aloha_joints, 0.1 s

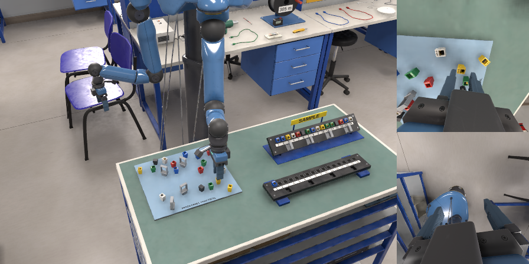R joints 44 -13 124 0 -111 -19, 271 -400 -7, 0 0 -100, -42 -91 0, 94. L joints 34 18 101 0 -113 104, 465 478 68, 8 6 -99, 67 74 10, 32. Torso joints 697. Base. Camera 1400 1024 1148, -65 -44 -62, -55 84 -3
[0.596, 0.314, 1.766, -0.005, -1.977, 1.809, 0.34, 0.765, -0.227, 2.156, -0.003, -1.929, -0.328, 1.00, 0.697, 0.000, 0.000, 0.000]

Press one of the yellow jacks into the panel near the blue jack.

[0.597, 0.316, 1.755, -0.002, -1.977, 1.805, 0.34, 0.765, -0.227, 2.157, -0.003, -1.929, -0.328, 1.00, 0.697, 0.000, 0.000, 0.000]
